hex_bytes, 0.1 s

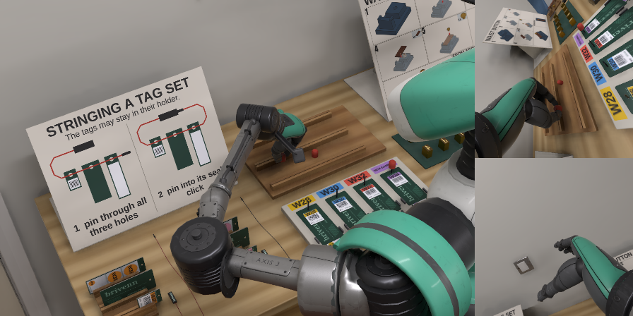R 186 671 1223, -92 34 21, 10 -31 94, 96, tips 15 -12 123, 21 106 124, 4 106 125, -13 107 122, -28 104 102. L 28 1076 1140, -19 96 20, -73 0 -68, 3, tips 15 -33 124, 16 -58 125, 7 -44 64, -10 -41 58, -21 -40 52. Camera 1995, -5 69 73, 100 7 0

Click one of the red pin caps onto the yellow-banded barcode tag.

8008008008008008000008008008008008008008008008008008008008008008008EC86379F800800800FEA8008008008008008008017F37F88008008007F77F27F5
